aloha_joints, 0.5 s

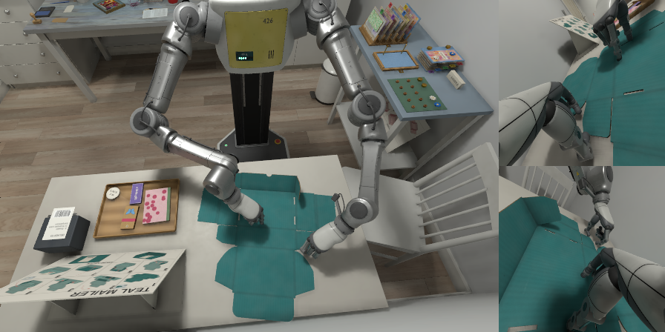R joints 49 37 -59 94 55 -50 7, 674 -66 18, 3 2 -100, 58 82 4, 58, tips 10 -4 134, 16 93 139, 7 48 68, -11 46 60. L joints 65 31 -89 32 -26 41 91, 802 136 8, 14 -11 -98, -42 89 -16, 24, tips 15 -22 122, 17 -77 124, 7 -47 80, -11 -43 71. Torso joints 730. Base. Camera 963 -89 873, -51 3 -86, 8 100 -1
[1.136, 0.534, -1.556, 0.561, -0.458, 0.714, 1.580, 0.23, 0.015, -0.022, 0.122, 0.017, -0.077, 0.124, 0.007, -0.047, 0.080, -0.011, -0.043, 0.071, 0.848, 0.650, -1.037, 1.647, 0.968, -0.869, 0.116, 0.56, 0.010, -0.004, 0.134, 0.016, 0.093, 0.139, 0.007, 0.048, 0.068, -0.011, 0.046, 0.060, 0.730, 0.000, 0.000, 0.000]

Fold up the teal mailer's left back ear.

[1.133, 0.530, -1.551, 0.526, -0.445, 0.745, 1.560, 0.20, 0.015, -0.025, 0.123, 0.017, -0.077, 0.124, 0.007, -0.047, 0.080, -0.011, -0.043, 0.072, 0.851, 0.627, -1.061, 1.596, 0.981, -0.873, 0.094, 0.42, 0.012, 0.043, 0.131, 0.019, 0.062, 0.136, 0.007, 0.048, 0.068, -0.011, 0.046, 0.061, 0.728, 0.000, 0.000, 0.000]
